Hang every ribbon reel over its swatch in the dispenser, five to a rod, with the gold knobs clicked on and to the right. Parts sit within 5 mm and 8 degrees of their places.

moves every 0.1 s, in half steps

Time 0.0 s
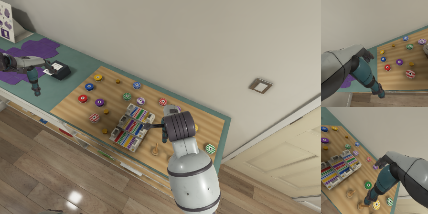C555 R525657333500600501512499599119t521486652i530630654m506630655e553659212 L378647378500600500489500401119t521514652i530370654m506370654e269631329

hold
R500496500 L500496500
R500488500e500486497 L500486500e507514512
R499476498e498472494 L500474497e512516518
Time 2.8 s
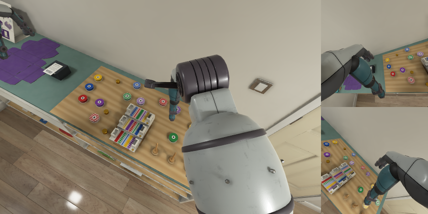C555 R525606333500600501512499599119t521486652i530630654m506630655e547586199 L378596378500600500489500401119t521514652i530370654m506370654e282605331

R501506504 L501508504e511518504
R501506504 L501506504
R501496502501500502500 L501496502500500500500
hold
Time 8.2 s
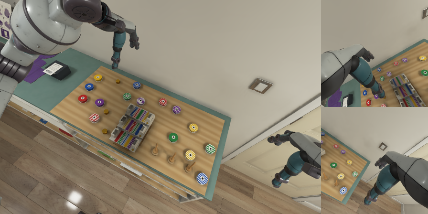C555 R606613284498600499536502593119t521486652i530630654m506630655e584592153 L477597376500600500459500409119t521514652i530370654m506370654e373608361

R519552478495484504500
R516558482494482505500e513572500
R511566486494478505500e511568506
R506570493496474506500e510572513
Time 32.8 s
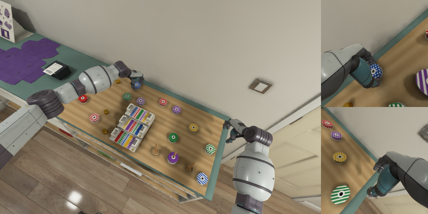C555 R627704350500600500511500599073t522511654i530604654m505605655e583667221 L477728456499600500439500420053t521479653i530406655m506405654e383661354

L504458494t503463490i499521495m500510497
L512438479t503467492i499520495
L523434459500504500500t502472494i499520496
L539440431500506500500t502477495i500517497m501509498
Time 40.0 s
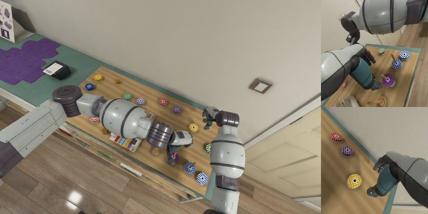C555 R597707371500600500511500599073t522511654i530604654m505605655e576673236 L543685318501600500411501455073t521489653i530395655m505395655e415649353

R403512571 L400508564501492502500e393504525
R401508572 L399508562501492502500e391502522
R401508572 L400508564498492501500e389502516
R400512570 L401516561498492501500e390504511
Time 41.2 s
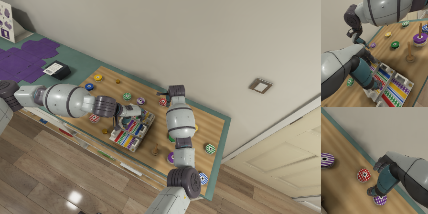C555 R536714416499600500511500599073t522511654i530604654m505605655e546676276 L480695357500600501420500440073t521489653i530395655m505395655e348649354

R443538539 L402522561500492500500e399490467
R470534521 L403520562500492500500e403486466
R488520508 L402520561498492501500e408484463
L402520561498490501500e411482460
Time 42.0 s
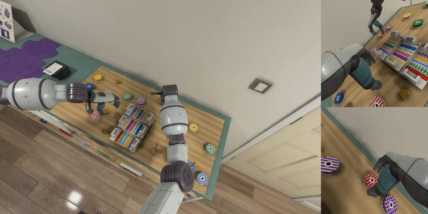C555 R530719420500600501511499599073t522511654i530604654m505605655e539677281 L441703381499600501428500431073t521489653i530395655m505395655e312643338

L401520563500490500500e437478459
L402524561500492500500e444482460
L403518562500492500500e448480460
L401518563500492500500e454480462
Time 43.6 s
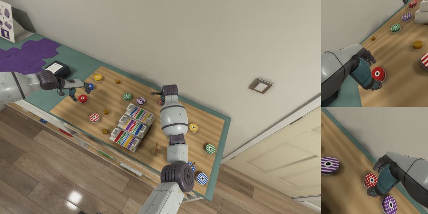C555 R531719420499600500511500599073t522511654i530604654m505605655e539677281 L386720415499600501440500420073t521489653i530395655m505395655e290635320

R501518502t500503500i500498500m501498500 L500522500t500497500i500502500m500502500
R501536502t500507500i500494500m501495500 L500540500t500494500i500505500m500506500
R501542502t500510500i500491500m500491500 L501546497t500491500i500508500m500509500
R501528502t500510500i500495500m500494500 L500530500t500490500i500510500m500506500
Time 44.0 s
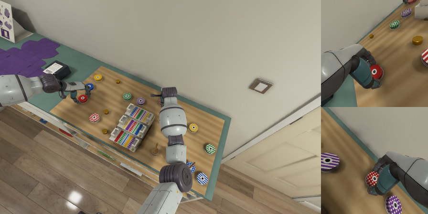C555 R531725421499600500511500599059t522518654i530598655m506598655e538679281 L386727415499600500440500420060t521482654i530401655m505402655e291637321

Rt500503500i500495500m500495500 L500514500t500497500i500505500m500506500
Rt500502500i500496500m500495500 Lt500497500i500504500m500505500
Rt500507499i500494500m500497499 Lt501493499i500506499m500504499
R500498500t502527494i500484497m500492497 L502498499t502474495i500517497m501508497
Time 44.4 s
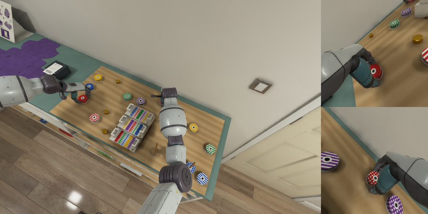C555 R531726420499600500511500599053t522521654i530594655m506595654e538679281 L386728415499600501440500420053t522479653i530406655m505406655e291638321

R499482498t503542487i499475494m500488496 L502480499t504458488i500526494m501513496
R502462495t503535490i499478495m500489497 L507456497t503465491i499523495m501511497
R504440480t503531493i499479496m501487498e527484487 L520438486500502500500t502469492i499522495m500512497
R504434461t502524495i500482497m501490498e540488473 L539438471500506500500t502475495i499519497m500510498
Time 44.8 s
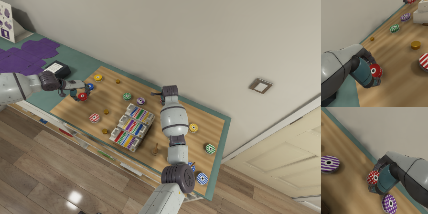C555 R531718418500600501511499599050t521524653i530594654m506594654e540678279 L389719413499600501439500420051t521477653i530406654m506407654e290636320

R507440433500498500500t502519497i500486498m501492499 L565448455500508500500t501481497i499515498m500507499
R512454411498496501500t501514498i500490499m500494499 L585462441498510501500t501486498i499511498m501505499
R514464397498496501500t501510498i499493499m500495499 L598472435498512501500t501490499i500509499m501504499e522506525
R515464394498496501500t501508499i499495499m500496499 L600474434500512500500t501492499i500506499m500503499e529506529
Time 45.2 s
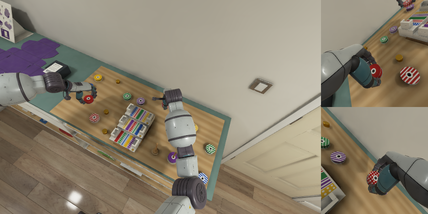C555 R533708400500600501509499600052t521522653i530594655m506594655e552680267 L406712402499600501434500425052t521479653i530406655m506407654e292636323

R512466393498496501500t501506499i499496499m500497499 L598474435500512500500t501494499i500505499e531508530
R513462395498496501500t501507499 L597474433499510498500m500502499
R512464393t501511498i500494499m500496499 L597474433497510499500t500491499m500502500
R512468393496496502500t501515498i500491499m500495499 L597478433498512501500t501486498i500508499m501503499
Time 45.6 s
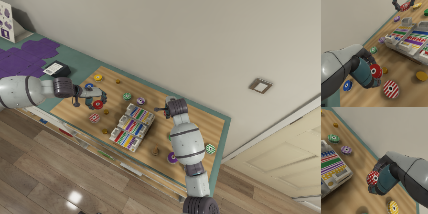C555 R535701379501600501507499600052t522522653i530594654m505594654e563682250 L425707389499600500429500430053t521480653i530406654m505407654e299638329

R512466393t501518498i500490499m501494499 L600476434500512500500t501480497i499512498m500505499
R515466394498496501500i500489499 L598476435500512500500m500506499e555514543
R513466395498496501500e548482414 L597476433500512500500m500506499e560512545
R512466393496496502500t500514498i499491499m500494499 L597472433500512500500t501483497e567514546
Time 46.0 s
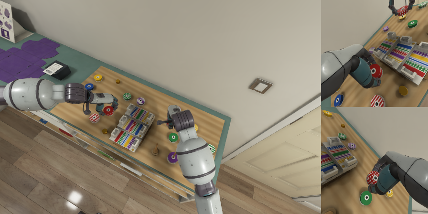C555 R538694358501600501504499600051t522522653i531594655m506594655e572681232 L445702376499600501423500436052t521479653i530406654m505407654e310642337

R513462395498496501500t500511498i499493499m500495499 L599474432499510498500t501484498i500511499m501505499e573518543
R512466393498496501500t500508499i499494499m500496499 L597476433497510499500t501485498i500510499
R514466392498496501500t500507499i500496499m500497499 L597476433500512500500t501486498
R514470392497496503500t500506499 L597474433500512500500t501487498m500504499
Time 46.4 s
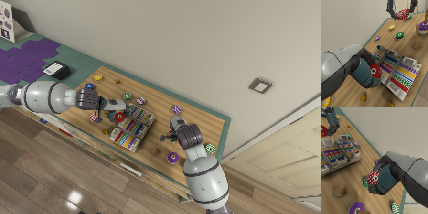C555 R540687337501600501502499600052t522522653i530594655m506594654e580675214 L464697362499600501418500442052t521479653i530406655m506407654e326646346

R514480392497496503500t500507499 L597476433500512500500t501488499i500508499e596510541
R513490395498496501500t501511498i499494499m500496499 L598474435500512500500t501489499e602506539
R510502412498496501500t501515498i499491499m501495499 L597476433500512500500m500503500e604506534
R508506437t501517497i499490498m501494499 L594474437500510500500t501489499i499507499e603506527
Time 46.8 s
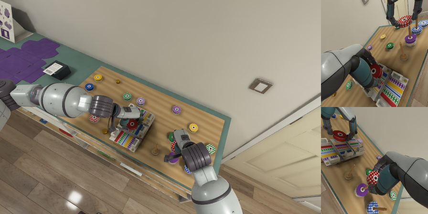C555 R542686317501600501499499600051t522522653i530594654m506594654e585667192 L484692349499600500414500449052t521479653i530406655m505407655e346648353

R504508465 L577480447500508500500e589502521
Rt501516498i500490499m500494499 L558486462500506500500t501490499
R500502500t501515498i500491499 L530494479t501491499i500506499
L510498493499502498500
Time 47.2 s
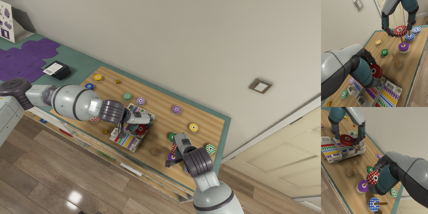C555 R543687315500600500499500600051t522522653i530594655m506594654e586664187 L494689342499600501412499452052t522479653i530406655m505407655e360648357

Rt501514498m500495499 Lm501502499
Rt501512498i499492499
Rt501511499i499493499
R502508499t501510499m501496499 Lt501489498i499507499m500503499
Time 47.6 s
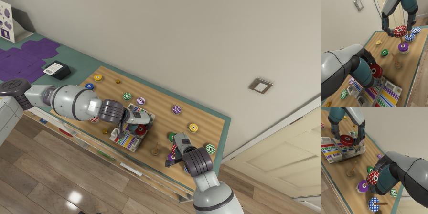C555 R542686315500600500499500600052t522522653i530594655m505594654e586664187 L494689342500600500412500452053t522479653i530406655m506406655e360648356

R499522498i500494499 Lt501488498i499508499m500504499
R499536498 Lt501487498i499509499
R499546498t500512498 Lt501486498
R500560500i500493499 Lt501485498i500510498m500505499
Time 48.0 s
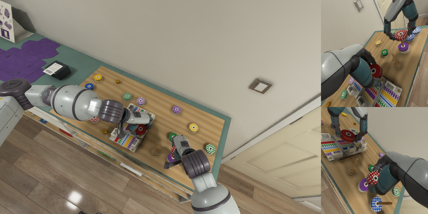C555 R542694314500600500499500600052t522522653i530594654m506594654e585665185 L494689342500600500412500452052t522479653i530406655m506407654e359648356

R500578500 Lt501486498
R500584500t501513498i499492499m500495499 Lm500504499
R500572500
R500546500
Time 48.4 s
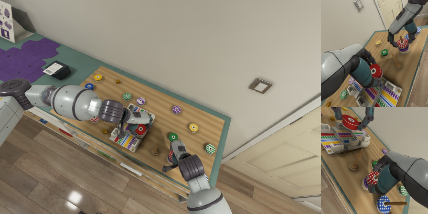C555 R542708314500600500499500600051t522522653i530594655m506594654e583670182 L494689342500600500412500452052t522479653i530407654m505407654e359648356

R500520500
R499504498
hold
hold
R501502502t501510499i500494499m500496499
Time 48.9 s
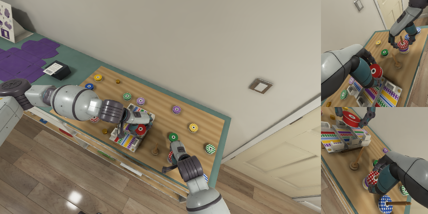C555 R542710314500600500499500600051t522522653i530594655m506594654e582671181 L494689342500600500412500452052t522479653i530407654m505407654e359648356

R501504502t500503500i500498500m500499500
Rt500499500i500501500m500501500
R500498500
R499482498i500501500m500501500
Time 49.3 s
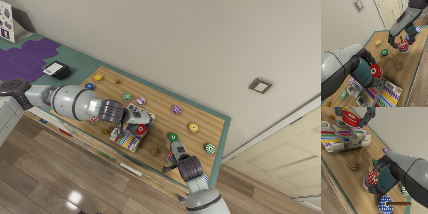C555 R542711315500600500499500600055t522520653i530595655m506595655e582671181 L494689342500600500412500452052t522479653i530407654m505407654e359648356

R500462500t500499500i500501500m500501500
R502432499t500497500i500503500m500503500
R504412500t500493500i500507500m500507500
R515408504t500491500i500509500m500508500
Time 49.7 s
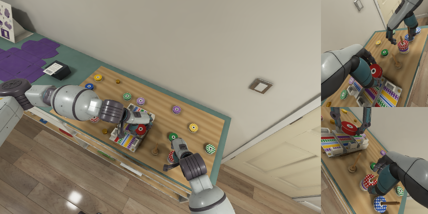C555 R543699314500600500499500600061t522517653i530598655m505599655e584667183 L494689342500600500412500452052t522479653i530407654m505407654e360648356

R529424511500504500500t500494500 L504500498
R559450519500508500500i500503500 L522496485500502500500
R584470525500510500500 L544490471500504500500
R606488530500510500500 L571482454501508502500e582494511
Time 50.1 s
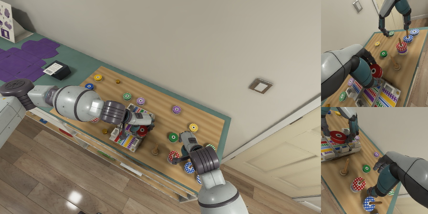C555 R550688317500600501502499600072t521512653i530605655m505604655e586663186 L496689341500600500412500453052t522479653i530407654m505407654e364649357

R612500532500512500500 L586480443501510502500t501485498m501504499e602492510
R610516533500512500500 L588484442500510500500e602494506
R605536531500512500500 L574498450500508500500e586504500
R598552530502512499500 L548512467e556510496
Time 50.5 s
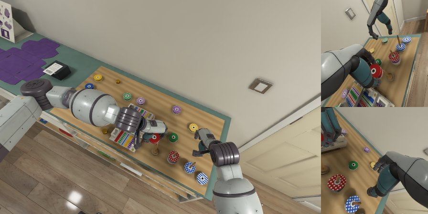C555 R575690324499600500511500599073t521511653i530605655m505604655e587663188 L514686329499600500409499459052t522479653i530407654m506407654e384648358

R592564528501512497500 L525528482
R587572526501510497500 L507542492499502498500
R585574527501510497500 L502550499
R582578526501510497500 L501568502
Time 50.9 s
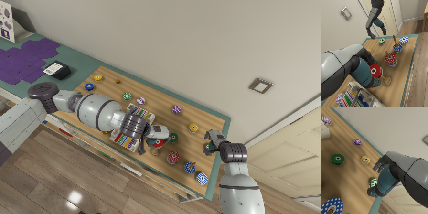C555 R591701329499600500517500598073t521511653i530605655m505604655e585667192 L518692326499600500408499460052t522479653i530407654m506407654e387652357

R576580522501510497500 L500588500e489544485
R556574516 L500606500e488552484
R535562510502504499500 L500610500e486554480
R513538505 L497598499e491552480
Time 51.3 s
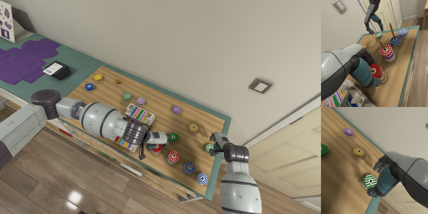C555 R605717333499600500523500597073t521511653i530605655m505604655e583673195 L518713326499600500408499460052t522479653i530407654m506407654e385662354

L497572499e492536484
L497540499
R499502498 L500516500
hold
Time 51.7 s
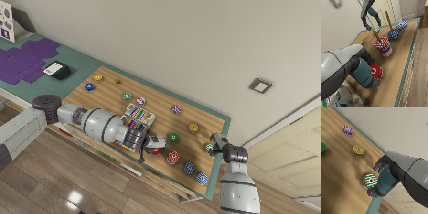C555 R606718333500600501523499597073t521511653i530605655m505604655e582673195 L518723326499600500408500460052t522479653i530407654m506407654e384667351

hold
hold
R498520501t500505500i500497500m500496500 L500500500t500492500i500505500m500502500
R498540501t500508500i500493500m500493500 L500502500t501500500i500501500m500501500
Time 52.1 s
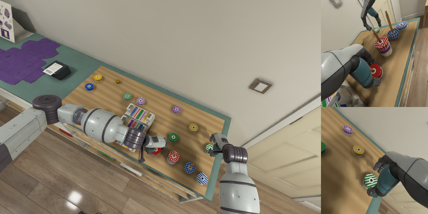C555 R606719333500600501523499597071t521512653i530604655m505604655e582674195 L518723326500600500408500460052t522479653i530406654m506407654e384667351

R498546501t500511500i500490500m500490500 L500504500t500501500i500499500m500499500
R503530501t500504500i500495500m500495500 L500500500
R500514500t500503500i500495500m500495500 L500482500t500500499i500499500m500498500
Rt500505499i500495499m500497499 L500462500t500501500i500499500m500498500
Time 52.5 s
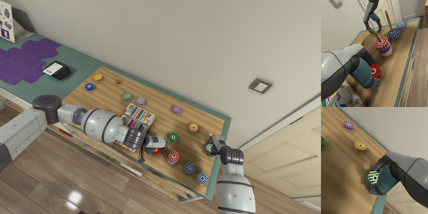C555 R606726333500600501523499597056t522520653i530596655m505595655e581676195 L518722326500600500408500460056t522481653i530405655m506405655e384667351

Rt502524496i500484497m501492498 L500430500t500504500i500495500m500495500
R500496500t503540489i499475494m501487496 L500410500t500508500i500491500m500491500e509452520
R500478500e508486498 L500394500m500492500e513440523
R495456498t503534491i499476495m500486497 L498388501t500504500e512438521
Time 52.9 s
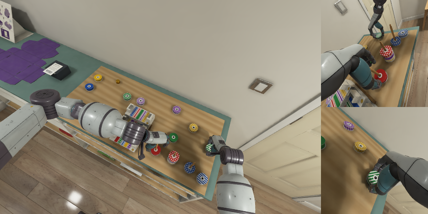C555 R605725333500600501523499597050t521523653i530594654m506594654e581676195 L518706327500600500408500460070t522488653i530397655m506397655e385659355

R477430493500498500500t502528494i500480497m500488498 L491396504500498500500i499498500e504444518
R454418486500494500500t502522496i500484498m501491499 L478412510500494500500e491452515
R431414479500492500500t501516497i499488498m501493498 L456444520501490502500
R416420475500490500500t501511499i499491499m501495499 L437470531500486500500
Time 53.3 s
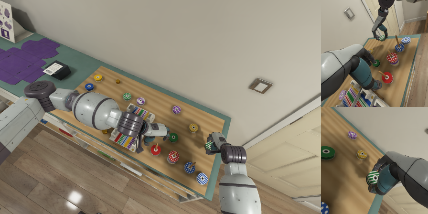C555 R598710331500600501520499598051t522522653i531594655m506593655e584669192 L514688329500600501410500457073t522489653i530395655m506396655e383649358

R403430472498490501500t501508499i499493499m500496499 L416502543498480501500
R402434473498488501500t500507499i499495499m500497499 L404518551498476501500e402504492
R402432473498488501500t500505499i499497499m500498499 L398524551501476502500e396500489
R401434471498488501500m501498500 L398526551501476502500e394500485
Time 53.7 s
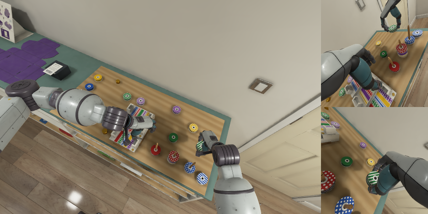C555 R581698326501600501514499599052t522521653i530593655m505593654e586664187 L498689336500600500416500446073t522489653i530395655m506396655e364650357

R397440468499488503500t500508500i500496500m501498500 L399528549500476500500e396504480
R395448469499488503500t501513498i500493499m501496499 L401526552500474500500e396500475
R393462468498486501500t501518497i500489498m500494498 L400526551501476502500
R391478469498486501500t501516497i499490498 L399524553501476502500
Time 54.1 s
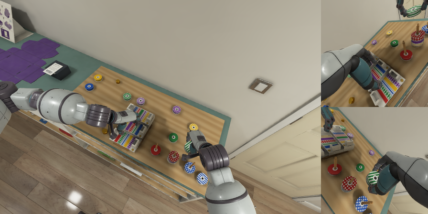C555 R558686319501600501505499600051t522522653i530593654m506593654e587662186 L475695348500600501428501431073t522489653i530395655m506396655e343650352

R406500473499488503500t501514498i499491499m500495499 L398528551499476503500
R429508480499492503500t501513498i499492499 L398526551500476500500e405488460
R462508489 L400528551500476500500e408482459
R485504496t501512499 L402530550501476502500e414484458
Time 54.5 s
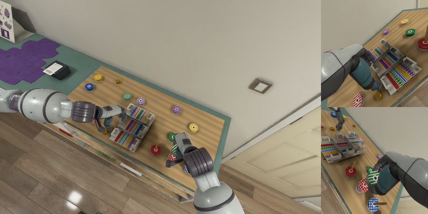C555 R543686315500600501499499600051t522521653i530594655m505593654e586664186 L455700358500600501440500420073t522489653i530395655m506396655e323648344

L403534552501476502500e422488455
Ri500492499 L403538552501476502500e425486453
Rt500511498i500493499m501496499 L402538550500474500500e430482453
L401538548500476500500
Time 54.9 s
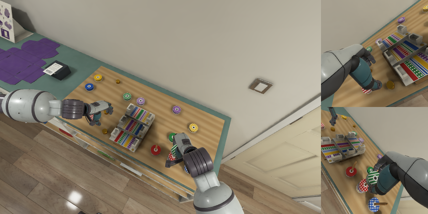C555 R542686315500600501499499600052t522521653i530593655m505593654e586664186 L435707368499600500455500411073t522489653i530395655m506396655e308645334

Rt500510499i499494499 L405542548500478500500
L413546545500478500500
Rt501512499i499493499 L436550534500484500500
L459546521501490502500
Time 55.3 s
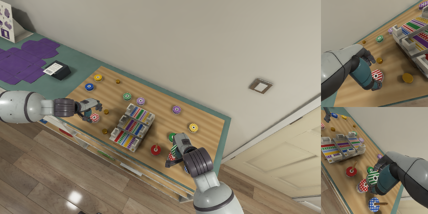C555 R542686315500600501499499600052t521521653i530593654m506593654e586664186 L419715376500600500467500405073t522489653i530395655m506396655e298643326

L482530508
Rt501511498 L495512503
hold
hold
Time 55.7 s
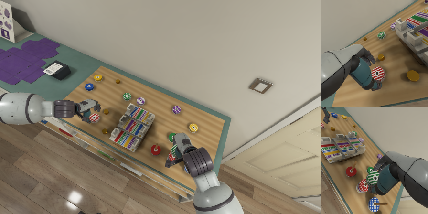C555 R542686315500600501499499600052t522521653i530593654m506593654e586664186 L415720378499600500470500405073t522489653i530395655m506396655e297644325

hold
R500512500t501513499 L500520500t500495500i500503500m500504500
R500526500i499492499 L500540500t500492500i500507500m500507500
R502536499 L500544500t500489500i500510500m500510500e506512504
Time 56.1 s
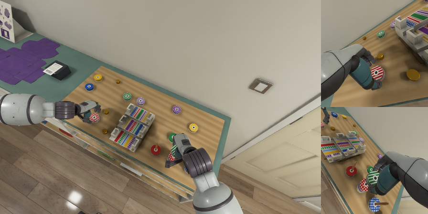C555 R542689315500600501499499600052t522521653i530593655m506593654e586664186 L415724378499600500470500405066t522485653i529398655m506399655e297646325

R502540499 L500528500t500496500i500505500m500505500e503504503
R502550499t500511498i500493499 L500514500t500497500i500505500m500505500
R500560500 Lt500502500i500501500m500501500
R500560500t500510498i500494499 Lt501484498i500511499m500506499
